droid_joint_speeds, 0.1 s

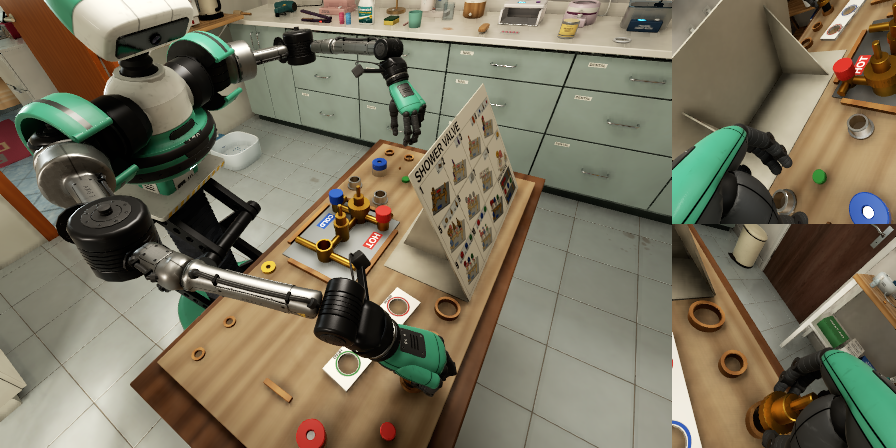R joints 97 34 -97 40 103 -46 -13, 741 -316 64, 0 0 -100, 97 26 0, 36, tips 15 21 124, 24 73 125, 6 72 125, -10 40 63, -21 40 56. L joints 95 62 -80 87 101 -61 -24, 596 272 143, 0 0 -100, -70 71 0, 47, tips 15 -15 124, 23 -77 125, 6 -78 125, -10 -40 66, -21 -39 59. Torso joints 204. Base. Camera 738 -545 604, -30 66 -69, 94 34 -8

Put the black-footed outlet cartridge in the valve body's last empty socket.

[0.04, 0.27, 0.29, 0.43, 0.23, -0.34, -0.81, 0.78, 0.000, 0.000, 0.000, 0.000, 0.000, 0.000, 0.000, 0.000, 0.000, 0.000, -0.001, -0.014, 0.000, 0.000, 0.000, 0.00, -0.01, 0.00, 0.00, 0.00, 0.00, 0.00, 0.51, 0.000, 0.000, 0.000, 0.000, 0.000, 0.000, 0.000, 0.000, 0.000, 0.000, 0.000, 0.000, 0.000, 0.000, 0.000, 0.000, 0.000, 0.000, 0.00]
